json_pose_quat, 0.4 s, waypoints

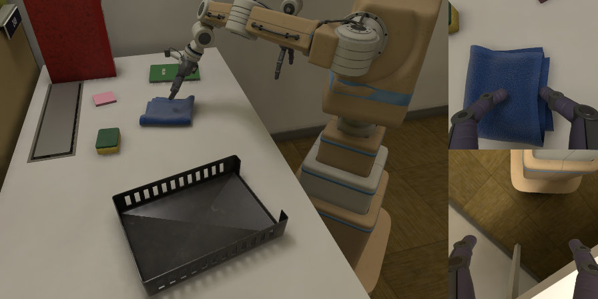R 336 -155 73, 0 0 -100, 0 100 0, 126, tips 0 -74 146, 0 74 147. L 610 213 66, 39 30 -87, 52 -85 -6, 45, tips 0 32 146, 0 -30 146. Camera -76 1031 672, 39 -67 -64, -86 -50 0
{"right": {"position": [0.336, -0.155, 0.073], "rotation": [0.001, 0.000, -1.000, 0.001], "gripper": 0.126, "thumb": [0.000, -0.074, 0.146], "index": [0.000, 0.074, 0.147]}, "left": {"position": [0.610, 0.213, 0.066], "rotation": [0.097, -0.932, -0.255, -0.238], "gripper": 0.045, "thumb": [0.000, 0.032, 0.146], "index": [0.000, -0.030, 0.146]}}

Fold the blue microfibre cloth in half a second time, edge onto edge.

{"right": {"position": [0.335, -0.155, 0.073]}, "left": {"position": [0.614, 0.207, 0.067], "rotation": [0.102, -0.929, -0.255, -0.246], "gripper": 0.049, "thumb": [0.000, 0.033, 0.146], "index": [0.000, -0.033, 0.146]}}
